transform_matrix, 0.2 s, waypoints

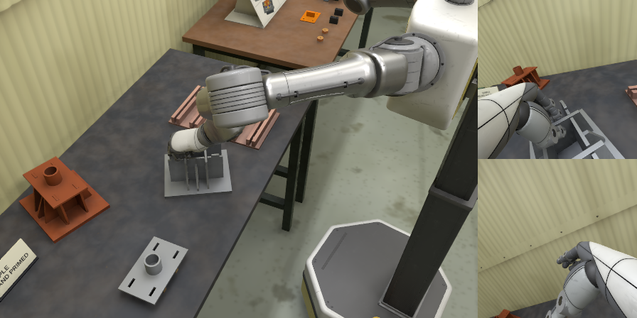R 655 -32 503, 13 88 -46, 99 -10 10, 104, tips 9 -10 133, 25 112 135, 7 113 135, -11 113 131. L 569 421 88, 26 -20 -95, -80 -60 -9, 0, tips 17 -41 134, 23 -58 135, 5 -56 135, -11 -40 63. Camera -120 1122 1037, 41 -58 -71, -82 -58 0
right matrix: -0.044 0.990 0.132 0.655 0.473 -0.096 0.876 -0.032 0.880 0.101 -0.464 0.503; gripper: 0.104; thumb: 0.009 -0.010 0.133; index: 0.025 0.112 0.135; middle: 0.007 0.113 0.135; ring: -0.011 0.113 0.131
left matrix: 0.548 -0.796 0.256 0.569 -0.776 -0.599 -0.200 0.421 0.312 -0.089 -0.946 0.088; gripper: 0.000; thumb: 0.017 -0.041 0.134; index: 0.023 -0.058 0.135; middle: 0.005 -0.056 0.135; ring: -0.011 -0.040 0.063

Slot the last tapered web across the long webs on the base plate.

left matrix: 0.550 -0.796 0.253 0.568 -0.776 -0.599 -0.199 0.421 0.310 -0.087 -0.947 0.088; gripper: 0.001; thumb: 0.017 -0.040 0.134; index: 0.024 -0.059 0.136; middle: 0.006 -0.057 0.135
